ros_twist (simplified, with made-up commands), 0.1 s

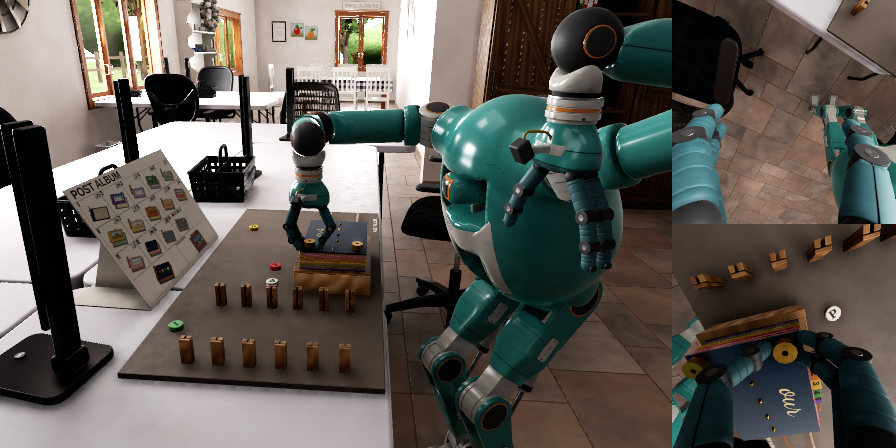R 495 -69 867, -1 0 -100, 82 -58 -1, 25, tips 0 -22 145, 12 23 147, -12 17 146. L 320 423 1053, 0 0 -100, 0 -100 0, 126, tips 0 75 145, 12 -74 147, -12 -74 147. Base. Camera 776 847 1275, -33 -88 -35, -94 35 1

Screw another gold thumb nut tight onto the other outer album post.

right_twist: {linear: {x: 0.000, y: -0.006, z: -0.001}, angular: {x: -0.01, y: 0.00, z: 2.15}}
right_gripper: {position: 0.025}
right_thumb: {thumb_x: 0.000, thumb_y: 0.000, thumb_z: 0.000}
right_index: {index_x: 0.000, index_y: 0.000, index_z: 0.000}
right_middle: {middle_x: 0.000, middle_y: 0.000, middle_z: 0.000}
left_twist: {linear: {x: 0.000, y: 0.000, z: 0.000}, angular: {x: 0.00, y: 0.00, z: 0.00}}
left_gripper: {position: 0.126}
left_thumb: {thumb_x: 0.000, thumb_y: 0.000, thumb_z: 0.000}
left_index: {index_x: 0.000, index_y: 0.000, index_z: 0.000}
left_middle: {middle_x: 0.000, middle_y: 0.000, middle_z: 0.000}
cmd_vel: {linear: {x: 0.000, y: 0.000}, angular: {z: 0.00}}
